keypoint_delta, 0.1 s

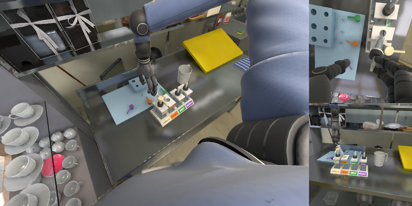R -51 541 535, 2 100 1, 63 0 -78, 63, tips 0 -40 177, 15 48 177, -15 41 179. Head -24 53. Camera 807, 0 80 59, 100 0 0

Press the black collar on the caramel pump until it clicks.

R452515502499500493491502505t500500500i500486500m500498498
